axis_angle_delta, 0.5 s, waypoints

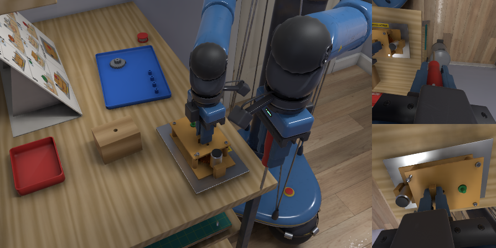R 473 -141 76, 0 0 -100, -69 -73 0, 11. L 614 21 236, 0 0 -100, 77 64 0, 27. Base. Camera 1045 14 723, -66 -23 -72, -34 94 0

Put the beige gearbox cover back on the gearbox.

right position: -0.1 0.1 -0.5; rotation: 0.16 -0.10 -0.98 0.5; gripper: 0.0
left position: 0.0 0.0 0.0; gripper: 0.0
base: 0.0 0.0 0.0
